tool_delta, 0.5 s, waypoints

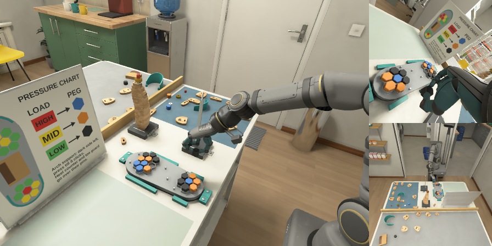R 68 494 539, -6 100 1, -99 -6 9, 9, tips 15 23 91, 15 53 91, 5 37 53. Base. Camera 596, 4 58 82, 100 -7 0

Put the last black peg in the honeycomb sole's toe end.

R511629526500501488491t500506498i501493497m500500500 B500500500
